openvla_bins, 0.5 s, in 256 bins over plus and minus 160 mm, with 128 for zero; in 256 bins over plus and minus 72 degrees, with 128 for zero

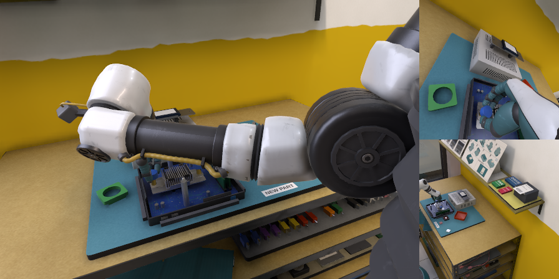R -125 69 554, 7 91 41, 5 -42 91, 17, tips 15 29 124, 24 61 125, 7 62 125, -10 40 60, -21 40 54. Base. Camera 356, -7 -90 -42

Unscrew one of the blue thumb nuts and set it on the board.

128 127 128 121 35 85 6 128 128 128 128 129 128 128 128 128 127 129 126 128 129 126 128 128 128
